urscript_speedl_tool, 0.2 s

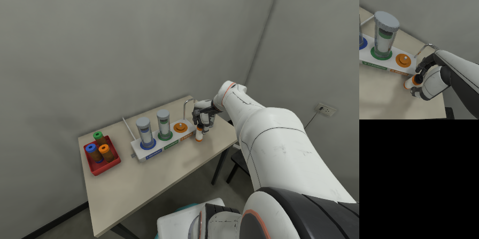R 112 501 507, 0 100 -1, -30 1 95, 55, tips 21 28 177, 34 105 178, 8 105 178, -14 57 94, -30 55 85. Camera 609, 0 67 75, 100 0 0

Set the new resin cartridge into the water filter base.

speedl(in_tool([0.000, 0.000, 0.000, 0.00, 0.00, 0.00]), a=5)
rq_move(166)
set_thumb([0.000, 0.026, 0.000])
set_index([0.000, -0.022, 0.000])
set_middle([0.005, -0.025, 0.000])
set_ring([0.000, 0.000, 0.000])
set_little([0.000, 0.000, 0.000])
